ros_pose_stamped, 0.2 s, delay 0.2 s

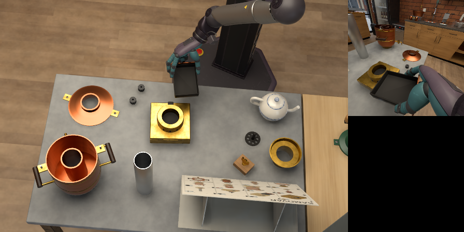R 432 -61 920, 42 26 -87, 52 -85 0, 83, tips 15 0 124, 24 98 126, 6 97 125, -10 43 56, -22 42 51. Base. Camera 1344 281 2571, -40 -16 -90, -44 90 3
pose: {position: {x: 0.4324, y: -0.0610, z: 0.9197}, orientation: {x: -0.931, y: -0.262, z: -0.245, w: 0.071}}
gripper: {position: 0.0831}
thumb: {thumb_x: 0.0146, thumb_y: -0.0005, thumb_z: 0.1245}
index: {index_x: 0.0238, index_y: 0.0980, index_z: 0.1265}
middle: {middle_x: 0.0061, middle_y: 0.0973, middle_z: 0.1253}
ring: {ring_x: -0.0100, ring_y: 0.0431, ring_z: 0.0557}
little: {little_x: -0.0216, little_y: 0.0418, little_z: 0.0510}
base: {forward: 0.0000, left: 0.0000, turn_left: 0.000}

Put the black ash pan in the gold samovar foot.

pose: {position: {x: 0.4305, y: -0.1241, z: 0.8522}, orientation: {x: -0.937, y: -0.264, z: -0.219, w: 0.065}}
gripper: {position: 0.0682}
thumb: {thumb_x: 0.0165, thumb_y: 0.0395, thumb_z: 0.1212}
index: {index_x: 0.0227, index_y: 0.0812, index_z: 0.1286}
middle: {middle_x: 0.0061, middle_y: 0.0759, middle_z: 0.1233}
ring: {ring_x: -0.0101, ring_y: 0.0434, ring_z: 0.0555}
little: {little_x: -0.0212, little_y: 0.0417, little_z: 0.0510}
base: {forward: 0.0001, left: -0.0001, turn_left: 0.000}
